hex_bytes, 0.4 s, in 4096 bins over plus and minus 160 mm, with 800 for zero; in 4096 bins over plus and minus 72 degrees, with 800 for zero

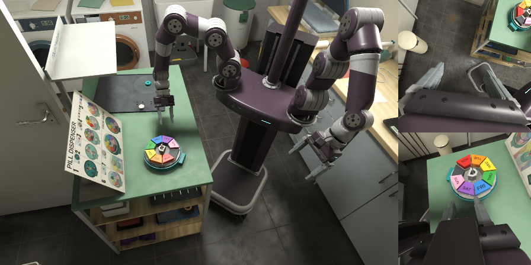R -122 890 761, 13 74 -67, -98 0 -19, 44. L 381 701 424, -42 90 -12, -31 -1 95, 94. Base. Camera 1009, 3 79 62, 100 -4 0

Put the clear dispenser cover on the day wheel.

4A18C85676C77FA9588817FE8057FD800800800000800800800
